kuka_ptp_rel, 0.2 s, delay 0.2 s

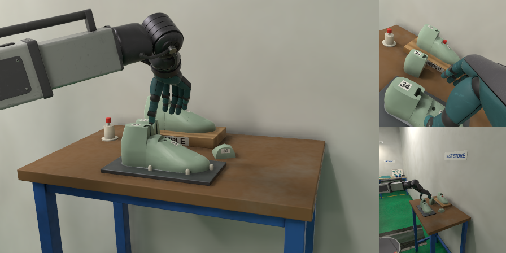R joints 59 100 112 36 -79 -38, 479 -474 142, 12 23 -97, 96 -29 5, 76, tips 15 2 122, 21 93 122, 4 93 123, -13 93 119, -28 93 103. Torso joints 620. Base. Camera -461 -603 360, 96 6 -26, 6 -100 -3

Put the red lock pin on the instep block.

GRIP(72.6)
SET_thumb({thumb_x 0.0, thumb_y -4.6, thumb_z 0.0})
SET_index({index_x -3.1, index_y 5.2, index_z -1.5})
SET_middle({middle_x 0.4, middle_y -23.2, middle_z -5.5})
SET_ring({ring_x 0.0, ring_y -14.7, ring_z -1.0})
SET_little({little_x 0.4, little_y -7.5, little_z 1.8})
